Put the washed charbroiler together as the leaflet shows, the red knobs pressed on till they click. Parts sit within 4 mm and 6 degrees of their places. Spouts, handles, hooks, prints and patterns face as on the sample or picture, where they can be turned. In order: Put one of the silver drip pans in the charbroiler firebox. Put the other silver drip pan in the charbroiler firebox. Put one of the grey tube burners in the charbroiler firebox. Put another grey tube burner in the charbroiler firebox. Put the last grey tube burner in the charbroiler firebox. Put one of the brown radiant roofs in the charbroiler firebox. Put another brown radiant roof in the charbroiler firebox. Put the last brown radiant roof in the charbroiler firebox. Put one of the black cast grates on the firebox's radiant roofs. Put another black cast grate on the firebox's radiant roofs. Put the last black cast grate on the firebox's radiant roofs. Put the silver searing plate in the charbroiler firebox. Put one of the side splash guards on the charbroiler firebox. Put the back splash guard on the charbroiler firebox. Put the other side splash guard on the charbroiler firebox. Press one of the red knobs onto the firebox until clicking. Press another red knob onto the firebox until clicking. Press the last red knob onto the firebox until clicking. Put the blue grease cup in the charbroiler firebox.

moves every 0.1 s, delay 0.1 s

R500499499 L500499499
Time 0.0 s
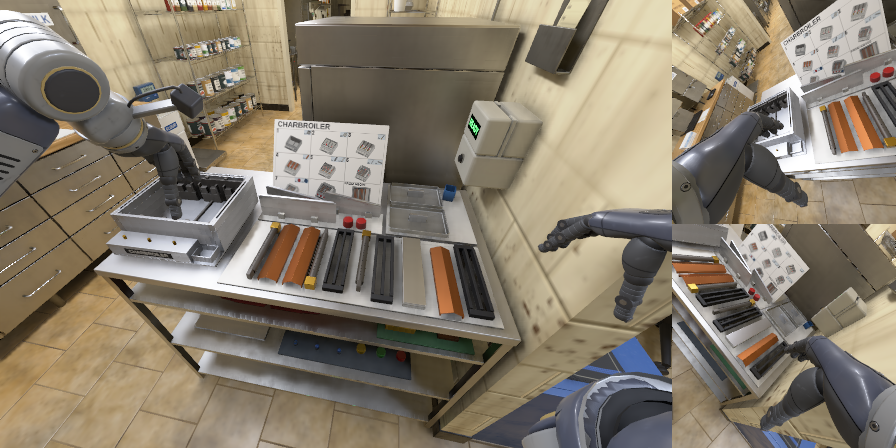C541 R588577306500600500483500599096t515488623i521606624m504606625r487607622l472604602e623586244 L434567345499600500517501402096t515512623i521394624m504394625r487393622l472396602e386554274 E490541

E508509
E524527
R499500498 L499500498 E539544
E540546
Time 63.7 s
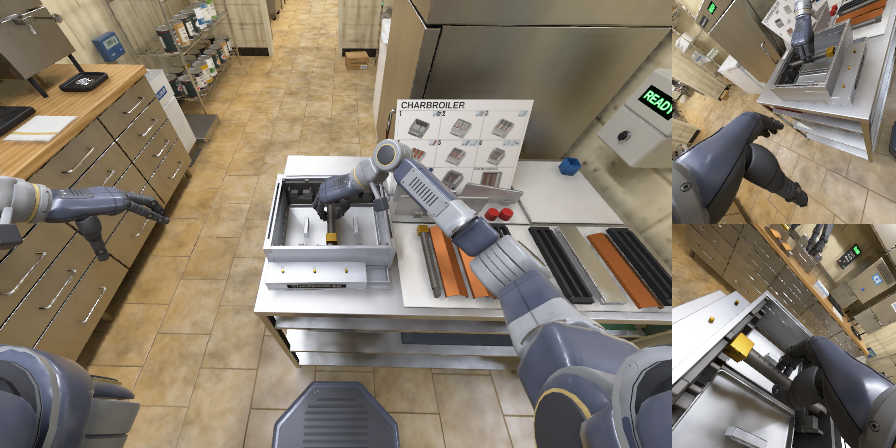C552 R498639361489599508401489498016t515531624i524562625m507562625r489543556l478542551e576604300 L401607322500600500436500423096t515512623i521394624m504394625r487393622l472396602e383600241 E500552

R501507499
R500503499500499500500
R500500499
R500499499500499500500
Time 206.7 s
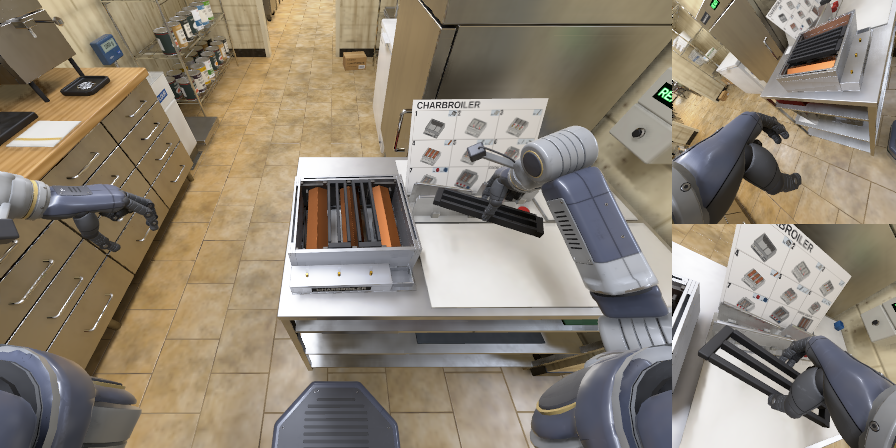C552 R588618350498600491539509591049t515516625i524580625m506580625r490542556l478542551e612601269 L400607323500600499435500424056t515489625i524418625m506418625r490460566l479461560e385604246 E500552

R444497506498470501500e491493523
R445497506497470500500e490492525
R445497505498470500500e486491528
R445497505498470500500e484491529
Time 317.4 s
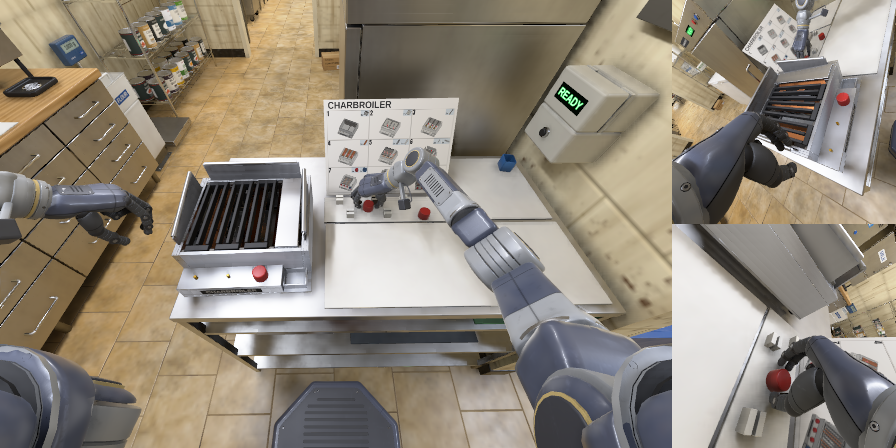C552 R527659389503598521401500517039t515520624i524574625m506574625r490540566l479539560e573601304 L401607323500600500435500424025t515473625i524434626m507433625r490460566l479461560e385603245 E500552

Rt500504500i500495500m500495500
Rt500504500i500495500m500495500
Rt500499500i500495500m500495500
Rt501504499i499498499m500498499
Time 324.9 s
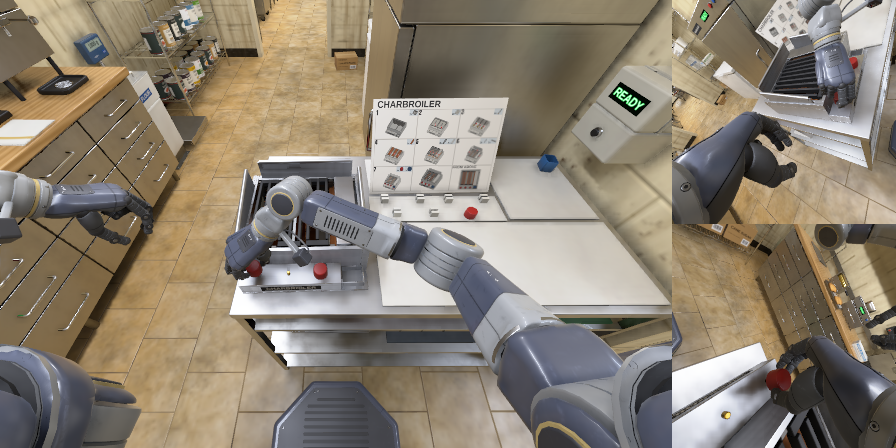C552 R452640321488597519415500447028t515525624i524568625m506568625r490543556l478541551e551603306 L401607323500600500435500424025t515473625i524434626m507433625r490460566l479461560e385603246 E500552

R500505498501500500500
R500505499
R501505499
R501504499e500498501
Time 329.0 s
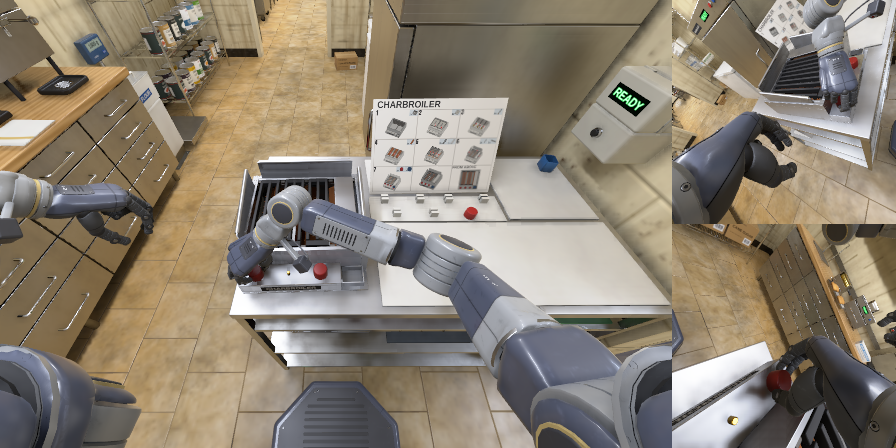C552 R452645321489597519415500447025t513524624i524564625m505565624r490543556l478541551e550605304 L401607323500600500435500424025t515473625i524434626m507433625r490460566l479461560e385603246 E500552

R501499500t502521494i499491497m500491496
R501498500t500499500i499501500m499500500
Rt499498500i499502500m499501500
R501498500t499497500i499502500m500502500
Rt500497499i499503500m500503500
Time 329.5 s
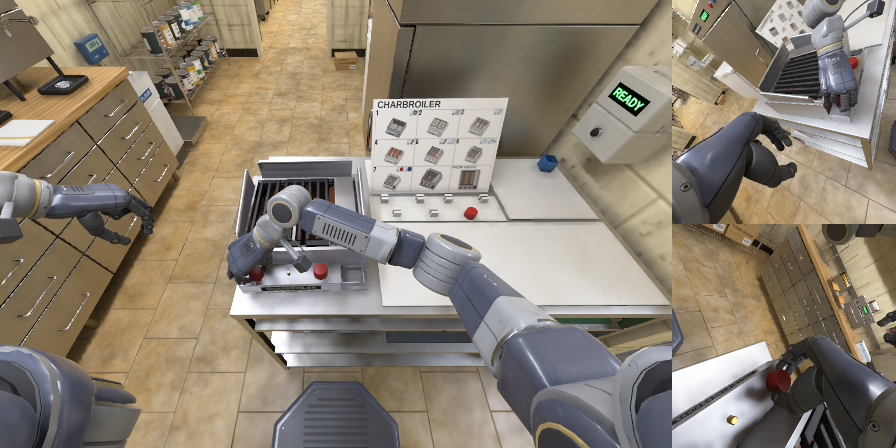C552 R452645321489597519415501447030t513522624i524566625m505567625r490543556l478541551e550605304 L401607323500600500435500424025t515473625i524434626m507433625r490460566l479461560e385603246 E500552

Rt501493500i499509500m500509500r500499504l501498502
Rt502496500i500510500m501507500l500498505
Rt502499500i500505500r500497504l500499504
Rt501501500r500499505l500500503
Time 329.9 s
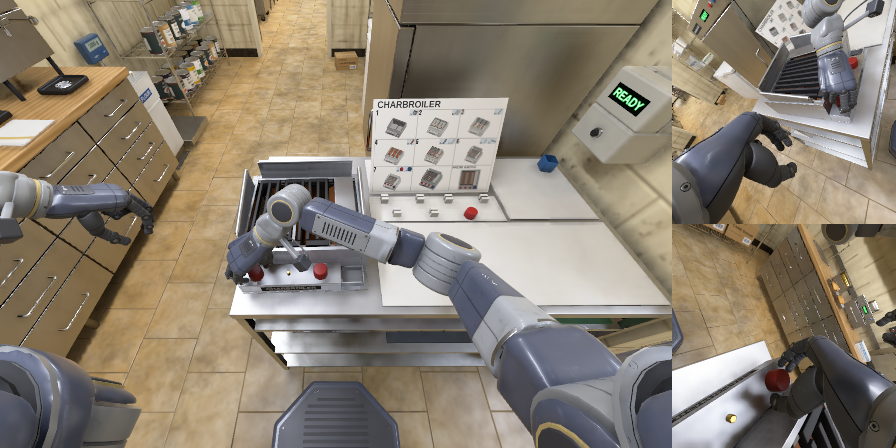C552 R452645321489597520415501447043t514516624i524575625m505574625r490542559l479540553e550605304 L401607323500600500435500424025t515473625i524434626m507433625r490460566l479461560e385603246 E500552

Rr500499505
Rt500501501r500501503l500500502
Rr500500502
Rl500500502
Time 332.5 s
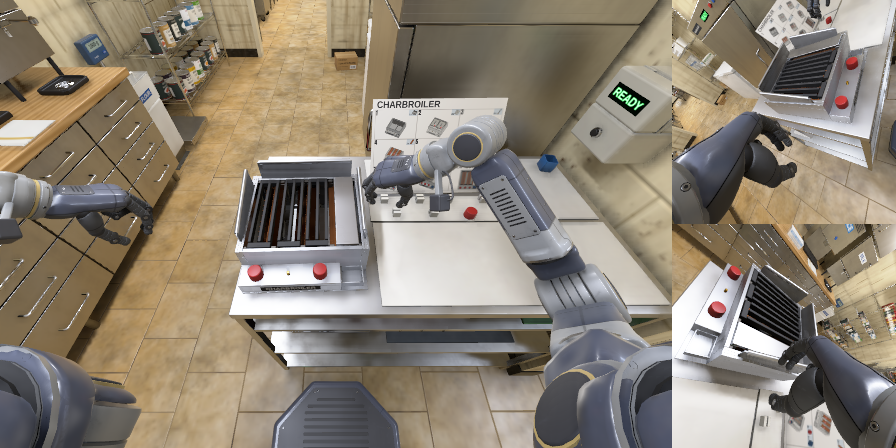C552 R534613352507598520407499537046t514516625i524577625m506578625r490540566l479540559e599603287 L401607323500600500435500424025t515473625i524434626m507433625r490460566l479461560e385603246 E500552

R558500522500519500500e514496488
R559501522500519500500e511496490
R559506521500518500500e509498490
R558514521500518500500e506501491
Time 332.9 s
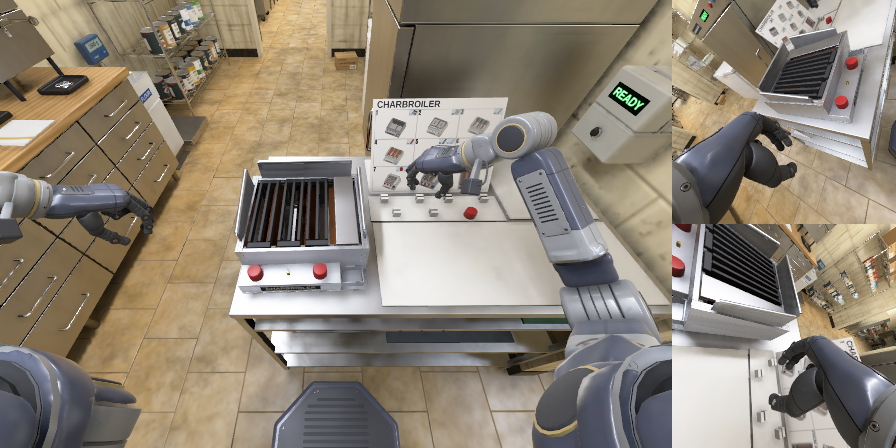C552 R560614362513598517422500562046t514516625i524577625m506578625r490540566l479540559e605602281 L401607323500600500435500424025t515473625i524434626m507433625r490460566l479461560e385603246 E500552

R558528522500519500500e502506490
R558539522501519500500e499510491
R557547522501519500500e496511494
R555550521500518499500e494508499
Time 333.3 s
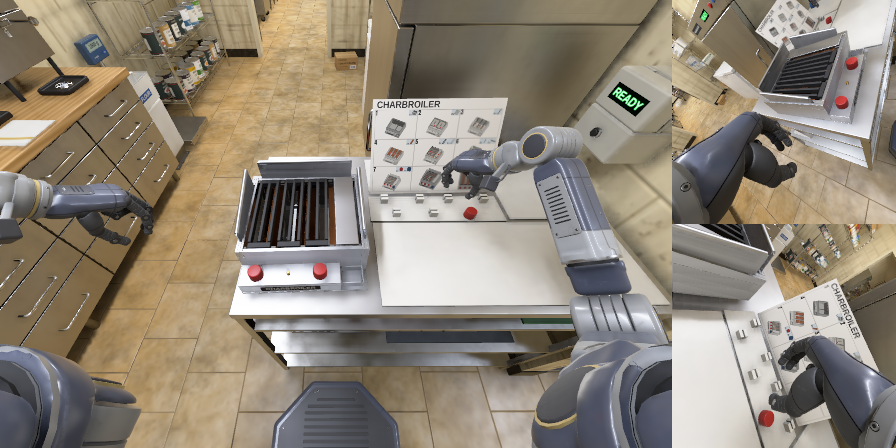C552 R585625372516598512442500582046t514516625i524577625m506578625r490540566l479540559e606604276 L401607323500600500435500424025t515473625i524434626m507433625r490460566l479461560e385603246 E500552

R548545518500516499500e494504503
R538536514501513500500
R523522509501508500500
R511510504501504499500
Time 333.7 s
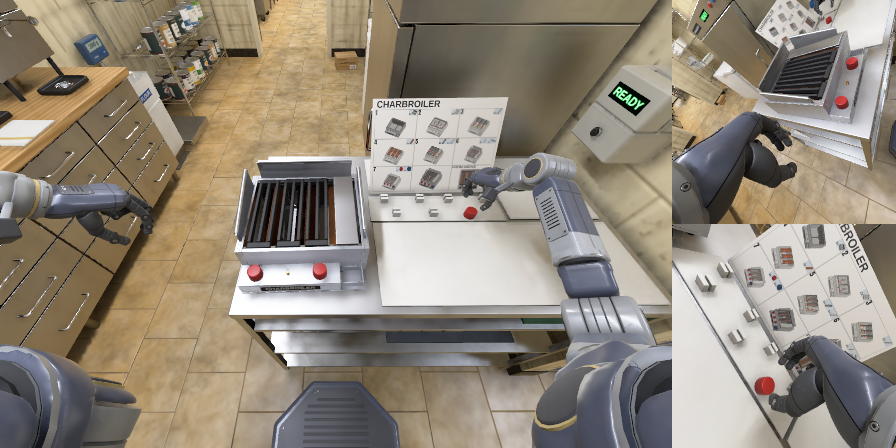C552 R607644380518598507464500593046t514516625i524577625m506578625r490540566l479540559e604606277 L401607323500600500435500424025t515473625i524434626m507433625r490460566l479461560e385603246 E500552

R503503501
hold
hold
hold
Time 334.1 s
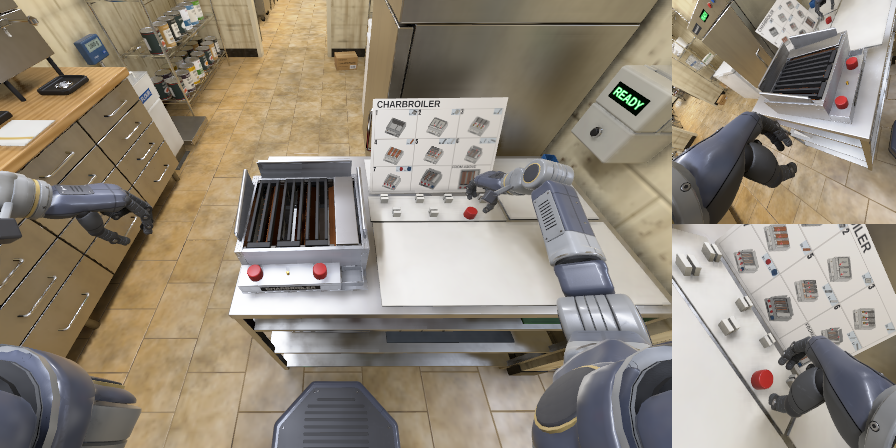C552 R610647381519598507467500594046t514516625i524577625m506578625r490540566l479540559e603606278 L401607323500600500435500424025t515473625i524434626m507433625r490460566l479461560e385603246 E500552

hold
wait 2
R498499499
hold
hold
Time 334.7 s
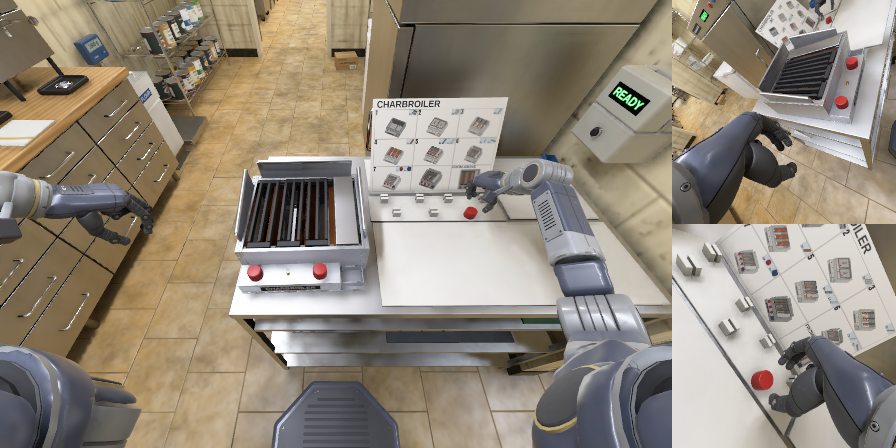C552 R610647381520598507467500594046t514516625i524577625m506578625r490540566l479540559e603606278 L401607323500600500435500424025t515473625i524434626m507433625r490460566l479461560e385603246 E500552

hold
R499503500
R498506500
R498510499
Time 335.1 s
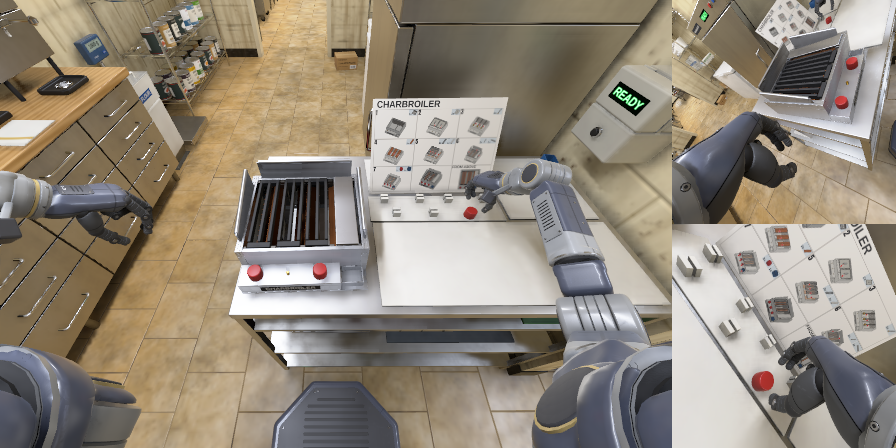C552 R609648382520598507467500594046t514516625i524577625m506578625r490540566l479540559e603607278 L401607323500600500435500424025t515473625i524434626m507433625r490460566l479461560e385603246 E500552

R499513499
R499516499
R500517499
R500514499
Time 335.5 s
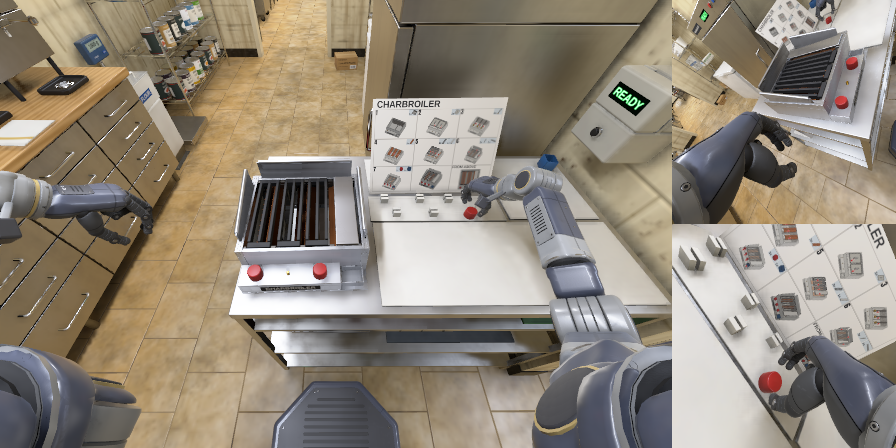C552 R608654382519598507467500594046t514516625i524577625m506578625r490540566l479540559e601608278 L401607323500600500435500424025t515473625i524434626m507433625r490460566l479461560e385603246 E500552

R500510499
R500505499
hold
hold
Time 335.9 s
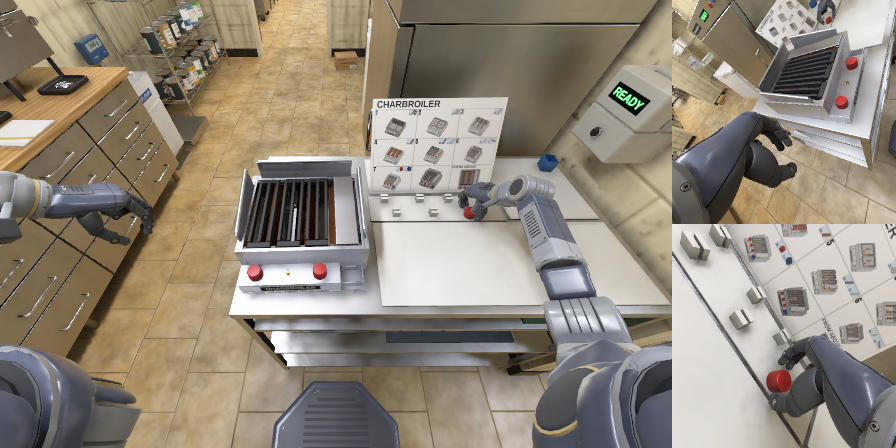C552 R609659382519598507467500594046t514516625i524577625m506578625r490540566l479540559e600610278 L401607323500600500435500424025t515473625i524434626m507433625r490460566l479461560e385603246 E500552

Rt501505500i500496500m500496500
Rt501506500i500495500m500495500
Ri500495500m500495500
Rt500505500i500495500m500495500
Rt500504500i500495500m500495500
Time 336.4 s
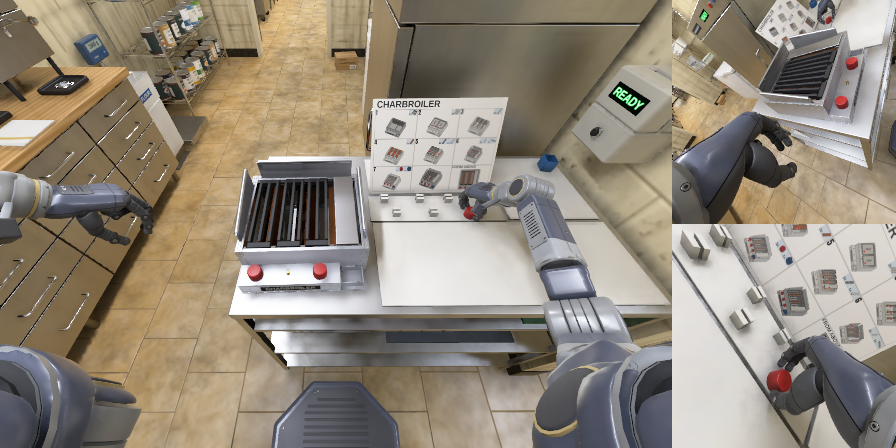C552 R609659382519598507467500594036t515521625i524573625m506573625r490540566l479540559e600610278 L401607323500600500435500424025t515473625i524434626m507433625r490460566l479461560e385603246 E500552

Rt500504500i500495500m500495500
Rt499500500i500495500m501500500
Rt500505499i500499500m500499500
Rt501511497i499497499m500496498r500500498l500500499
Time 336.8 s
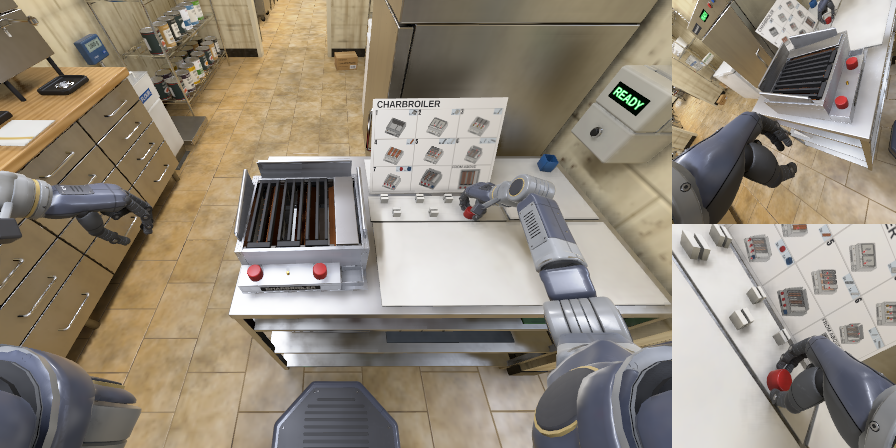C552 R609659382519598507467500594031t515523625i524568626m506569626r490540566l479540559e600610278 L401607323500600500435500424025t515473625i524434626m507433625r490460566l479461560e385603246 E500552

Rt502517495i499495498m499493497r500500497l500500497
Rt502516496i499493498m500492497
Ri499492498r500500497l501500498
Rt501515497r500500497l501501498
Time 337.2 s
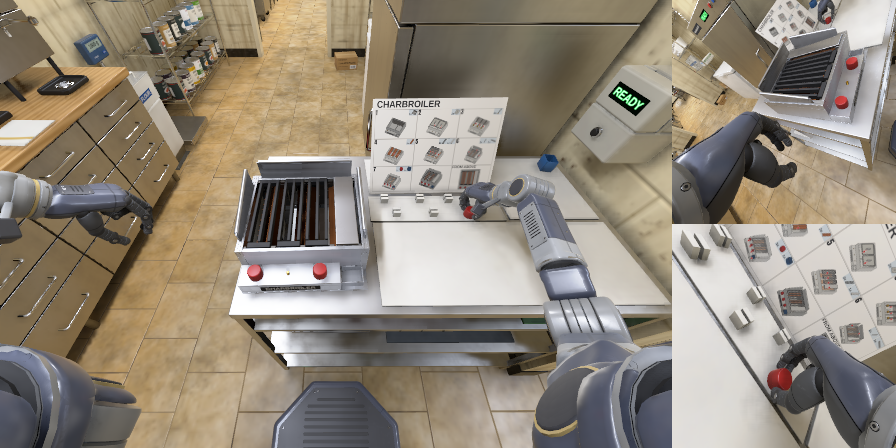C552 R609659382519598507467500594028t515526624i524568625m506569625r490540563l479540557e600610278 L401607323500600500435500424025t515473625i524434626m507433625r490460566l479461560e385603246 E500552

Rl500501498
Rr500500497l500500498
R499499498l500500498
R497497497500499500500r500501497l500501498
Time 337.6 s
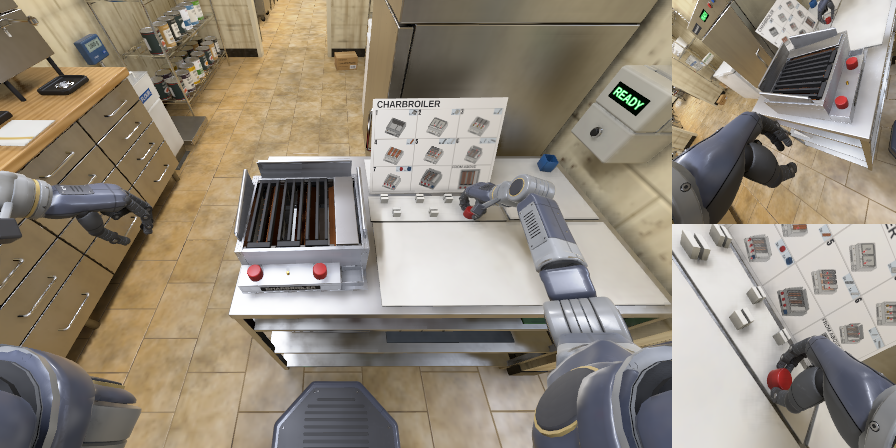C552 R609659382519598507467500594028t515525624i524568625m506569625r491540560l479540554e600610278 L401607323500600500435500424025t515473625i524434626m507433625r490460566l479461560e385603246 E500552

R493492496500497500500
R483479492500493500500
R471466486500489500500r499501499l500501499e507498492
R459453480500484500500e509495492
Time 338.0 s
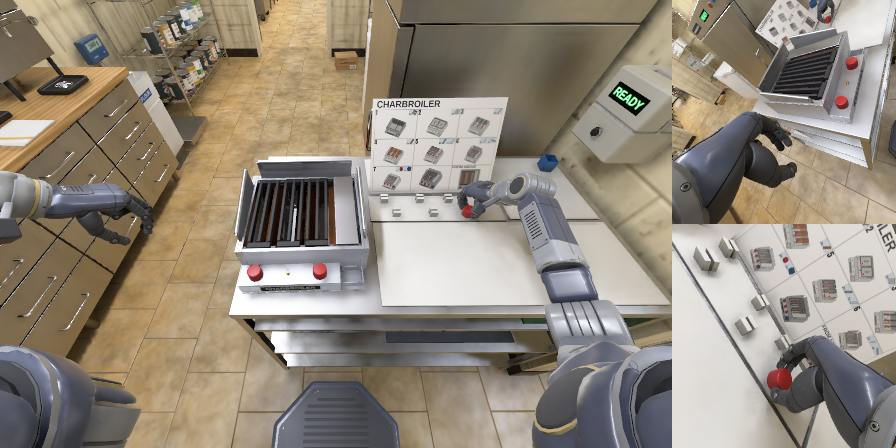C552 R604654380519598508462500592028t515525624i524568625m506569625r491541557l479541552e601610276 L401607323500600500435500424025t515473625i524434626m507433625r490460566l479461560e385603246 E500552

R450444476500481500500e509492497
R446439475499480500500r500501499e508488504
R445439474499479501500e507484511
R444443474499478501500e505482516
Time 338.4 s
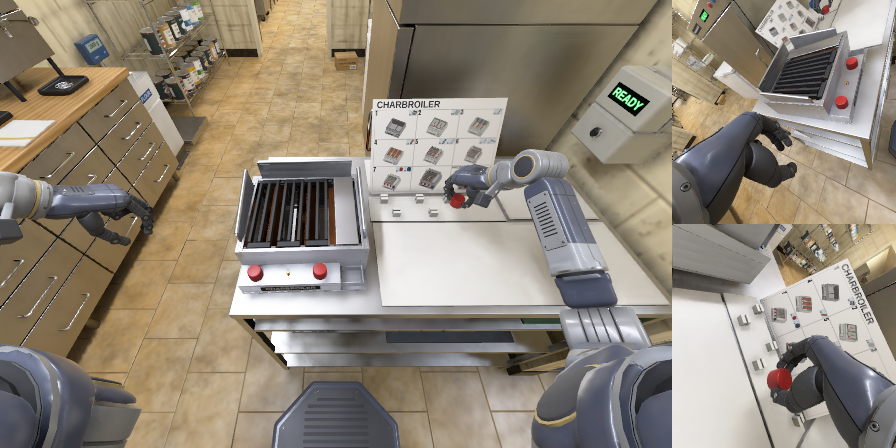C552 R584632371517598513439500579028t515526624i524568625m507569625r490542556l478542551e604608274 L401607323500600500435500424025t515473625i524434626m507433625r490460566l479461560e385603246 E500552

R444451474500478500500e502482519
R444464474500479500500e498486518
R445477474499479501500e493491517
R445488474499479501500e490496516
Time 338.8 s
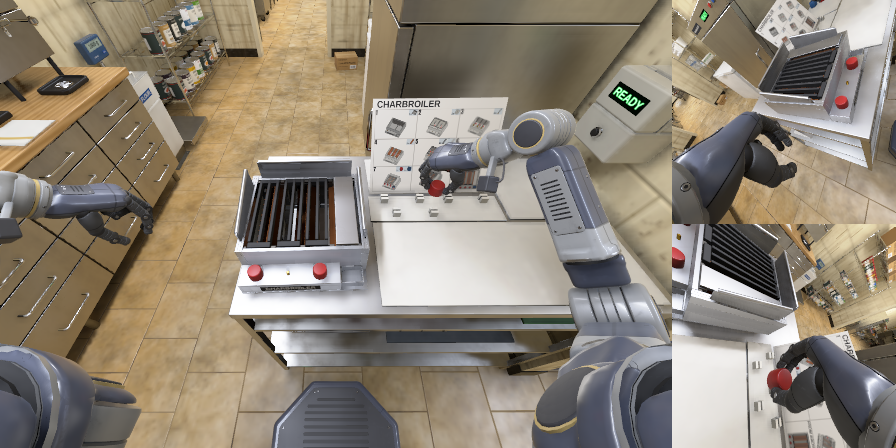C552 R560611360512598518417500556028t515526624i524568625m507569625r490542556l478542551e606601281 L401607323500600500435500424025t515473625i524434626m507433625r490460566l479461560e385603246 E500552

R445496475500479501500
R445499475500479501500
R446499474500479500500
R446499474500479500500
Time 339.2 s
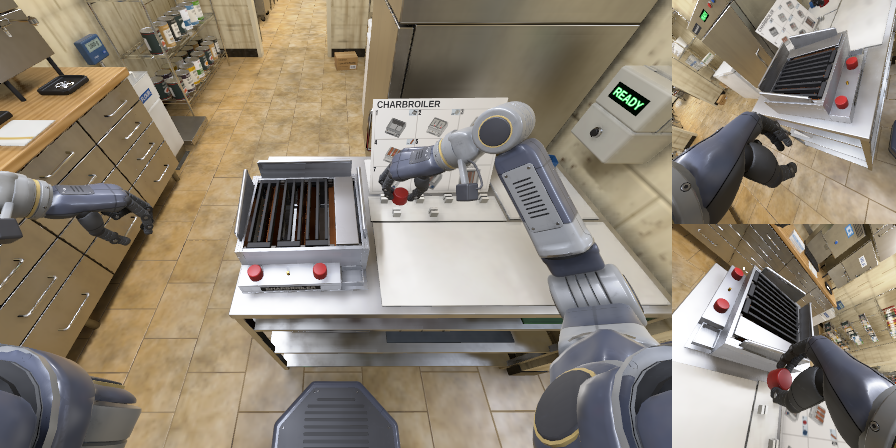C552 R535608350505598520404500527028t515526624i524568625m507569625r490542556l478542551e600600288 L401607323500600500435500424025t515473625i524434626m507433625r490460566l479461560e385603246 E500552

R446499475500479501500e479495521
R446500475500479501500e477493522
R447501475500479501500
R447505475500480501500
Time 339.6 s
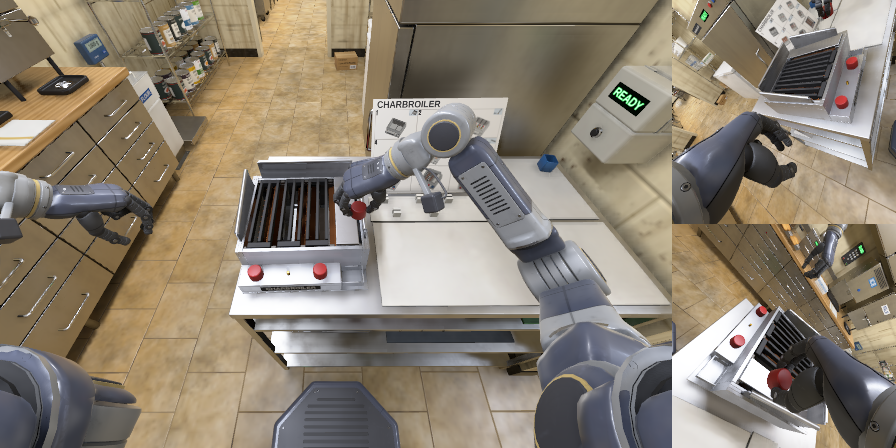C552 R511608339499598521400500495028t515526624i524568625m507569625r490542556l478542551e591598297 L401607323500600500435500424025t515473625i524434626m507433625r490460566l479461560e385603246 E500552

R447512475500480500500
R447524475500480500500
R450536476500481501500e467509506
R460544480500484501500
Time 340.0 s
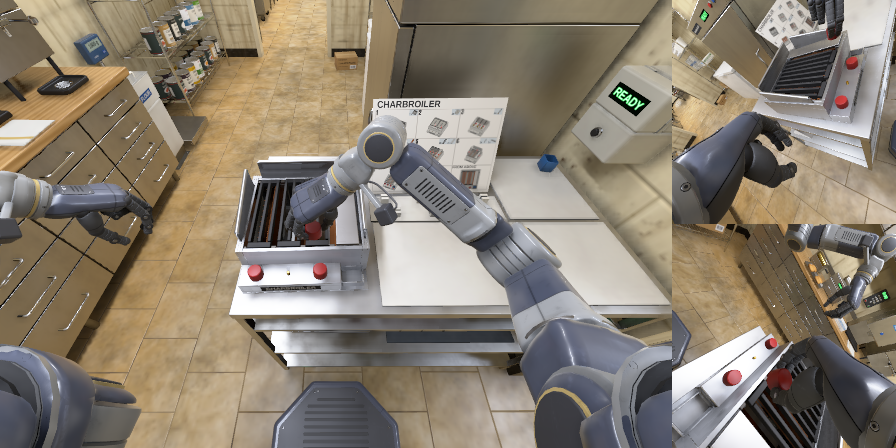C552 R486614328493598519407500464028t515526624i524568625m507569625r490542556l478542551e576599304 L401607323500600500435500424025t515473625i524434626m507433625r490460566l479461560e385603246 E500552

R472546486500488501500
R485541491500493501500
R495533496
R500520498
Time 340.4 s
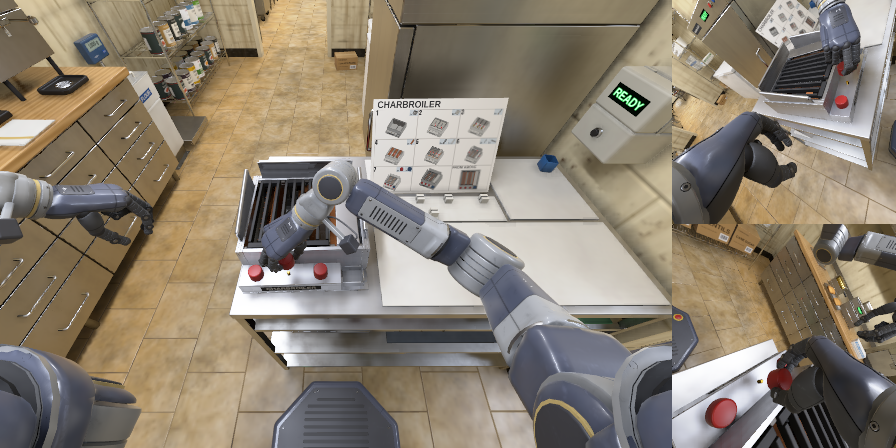C552 R473634322489598517415500447028t515526624i524568625m507569625r490542556l478542551e567606303 L401607323500600500435500424025t515473625i524434626m507433625r490460566l479461560e386603246 E500552

R501509499
R501502499
R501500499
hold
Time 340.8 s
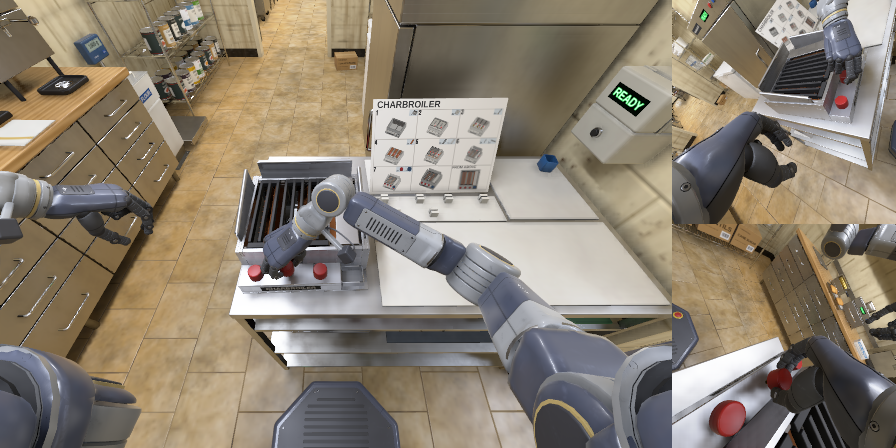C552 R472639322488598517415499447028t515526624i524568625m507569625r490542556l478542551e566608300 L401607323500600500435500424025t515473625i524434626m507433625r490460566l479461560e385603246 E500552

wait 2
Rt500515496i499492498r500501500
hold
R502499499
hold
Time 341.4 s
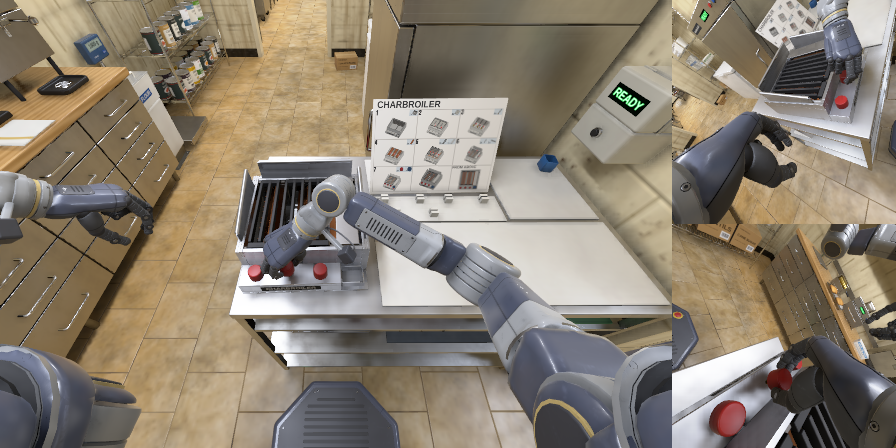C552 R472639322488598517415499447028t515526624i524568625m507569625r490543556l478542551e567608300 L401607323500600500435500424025t515473625i524434626m507433625r490460566l479461560e385603246 E500552

hold
hold
R501501499
R501503499
R501505499
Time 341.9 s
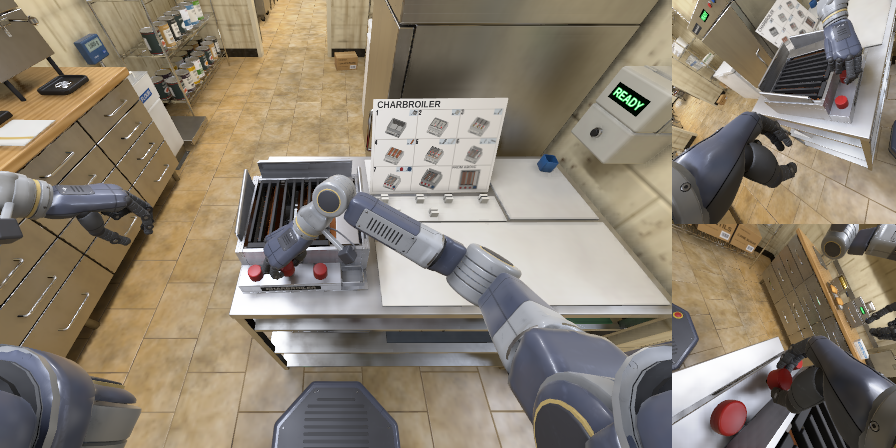C552 R472640322488598517415499447028t515526624i524568625m507569625r490543556l478542551e567609300 L401607323500600500435500424025t515473625i524434626m507433625r490460566l479461560e385603246 E500552

R501505500
R501505500
R501505499e502499500
R501505499
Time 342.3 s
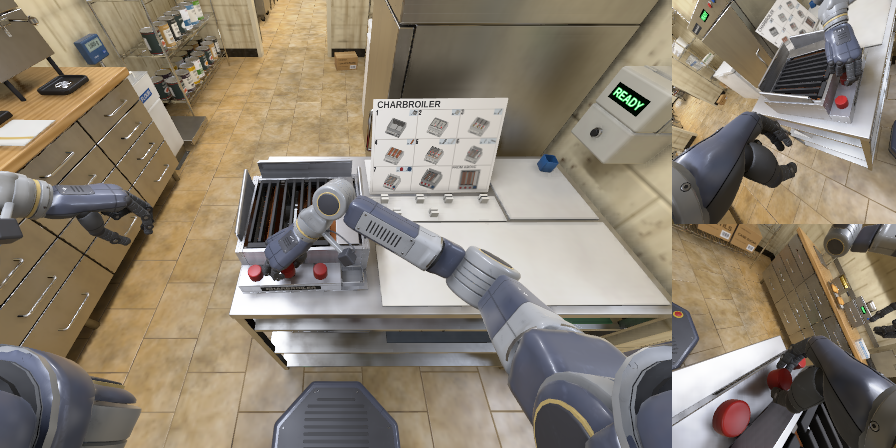C552 R472642322488598517415499447028t515526624i524568625m507569625r490543556l478542551e567610299 L401607323500600500435500424025t515473625i524434626m507433625r490460566l479461560e385603246 E500552

R502505499
R501505499
R501504499
hold
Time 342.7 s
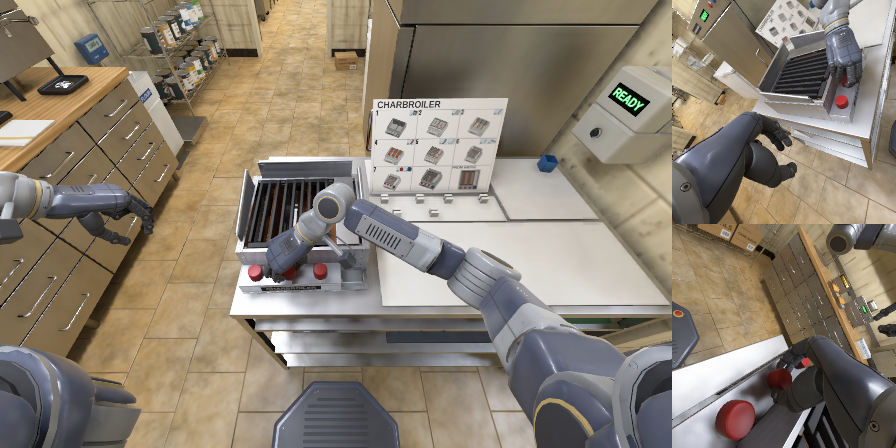C552 R472645322488598517415499447028t515526624i524568625m507569625r490543556l478542551e567610299 L401607323500600500435500424025t515473625i524434626m507433625r490460566l479461560e385603246 E500552

hold
Rt502519494i499490497m499490497
Rt505537484i498480493m499482493r500499501l500499501
Rt508553468i496471487m499472486
R501502499t509555465i495469486m499471485
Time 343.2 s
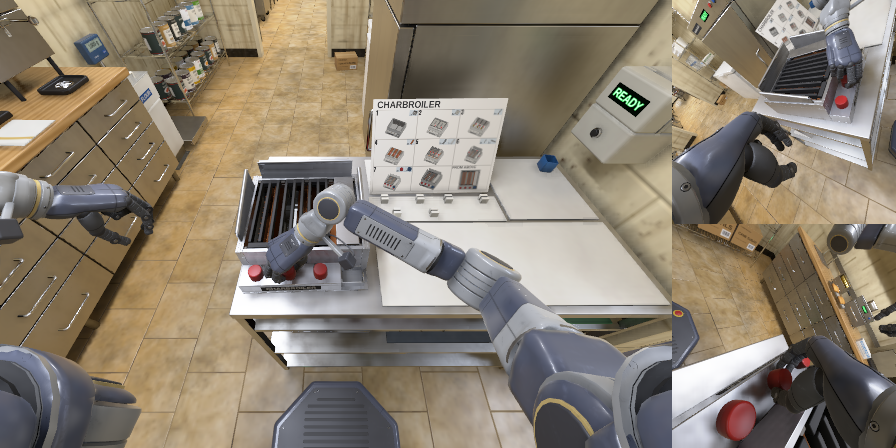C552 R472645322488598517415499447027t515526624i524567625m506569625r490543556l478542551e567610299 L401607323500600500435500424025t515473625i524434626m507433625r490460566l479461560e385603246 E500552

R501504499t509554464m500469484r500501499l500500499
R500506500i492474488m502468484
R500509500i492473488
R500511500m500467483
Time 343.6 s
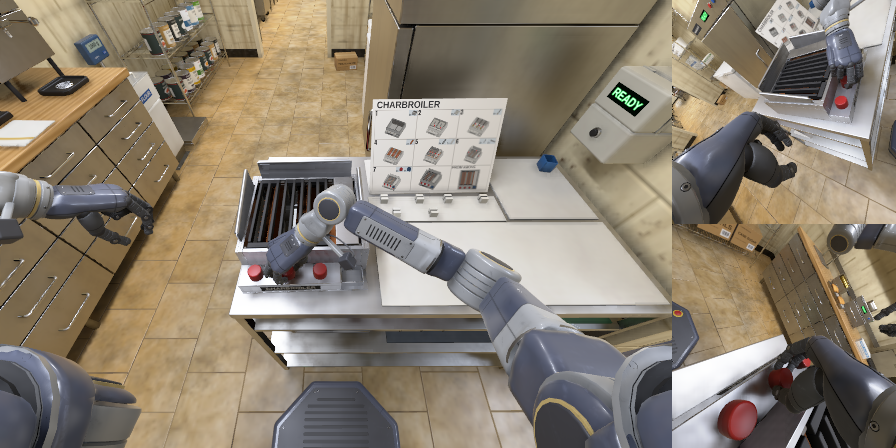C552 R472645322488598517415499447023t514529623i527564624m505570625r490543556l478541551e567610299 L401607323500600500435500424025t515473625i524434626m507433625r490460566l479461560e385603246 E500552

R500513501
R500515500t510554464i493473488m501468483
R499517501
R499519501
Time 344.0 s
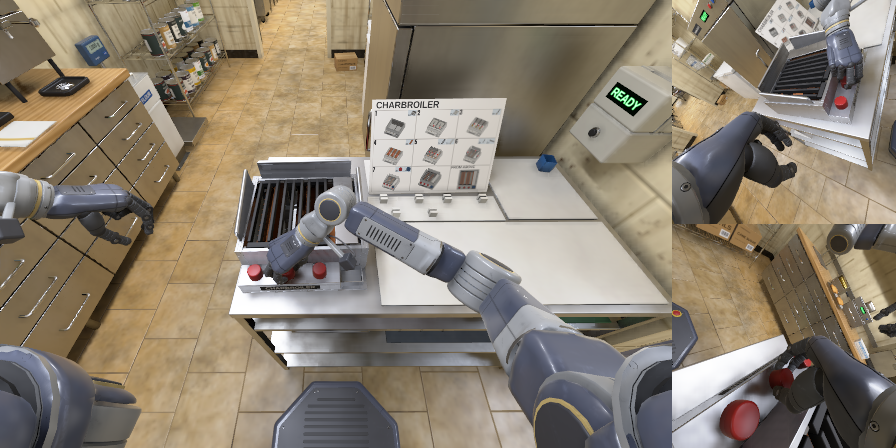C552 R472646323487598517415498447023t513529623i527564624m503570625r490543556l478541551e567611299 L401607324500600500435500424025t515473625i524434626m507433625r490460566l479461560e385603247 E500552

R499521501
R499523501500499498500
R499501501500500499500 L499501502
hold
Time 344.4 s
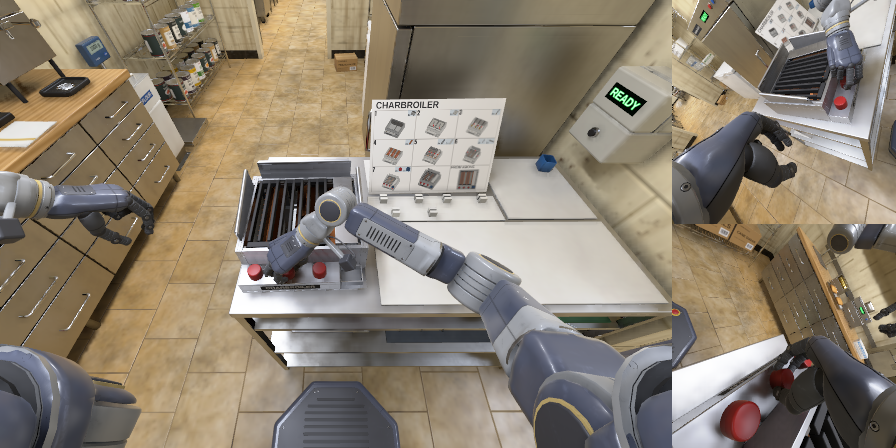C552 R472646323486597518415498447023t513528623i527562624m502569624r490543556l478541551e566612299 L401607324500600500435500424025t515473625i524434626m507433625r490460566l479461560e384603248 E500552

hold
hold
hold
hold
